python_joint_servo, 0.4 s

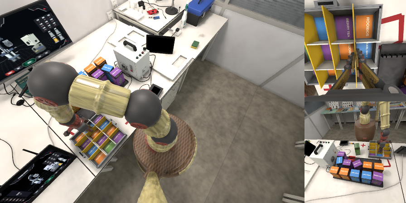R joints -22 21 40 94 0 25 118, 503 195 63, 0 0 -100, 99 -10 0, 2. Torso joints 234. Base. Camera 11 141 955, 23 -38 -89, -85 -53 1
arm.servo_j([-0.391, 0.358, 0.694, 1.647, -0.003, 0.441, 2.068])
arm.gripper.move(0.002)
torso.move(0.234)
base.move(0.000, 0.000, 0.000)

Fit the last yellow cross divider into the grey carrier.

arm.servo_j([-0.392, 0.361, 0.694, 1.645, -0.005, 0.441, 2.072])
arm.gripper.move(0.017)
